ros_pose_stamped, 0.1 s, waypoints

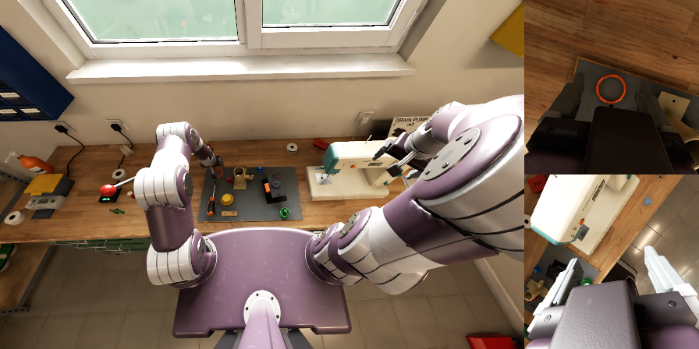R 303 -410 441, 24 -21 -95, -68 -73 -1, 94. L 561 252 76, 36 5 -93, 13 -99 0, 77. Base. Camera 10 -2 884, 52 -1 -86, -2 -100 0
right_pose: {position: {x: 0.3034, y: -0.4102, z: 0.4413}, orientation: {x: 0.919, y: -0.361, z: 0.151, w: 0.056}}
right_gripper: {position: 0.0940}
left_pose: {position: {x: 0.5607, y: 0.2520, z: 0.0761}, orientation: {x: -0.980, y: -0.066, z: -0.186, w: 0.012}}
left_gripper: {position: 0.0770}
base: {forward: 0.0000, left: 0.0000, turn_left: 0.000}

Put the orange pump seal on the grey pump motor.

right_pose: {position: {x: 0.3035, y: -0.4103, z: 0.4414}, orientation: {x: 0.919, y: -0.361, z: 0.149, w: 0.054}}
left_pose: {position: {x: 0.5606, y: 0.2470, z: 0.0661}, orientation: {x: -0.981, y: -0.062, z: -0.185, w: 0.014}}
base: {forward: 0.0004, left: -0.0006, turn_left: 0.000}
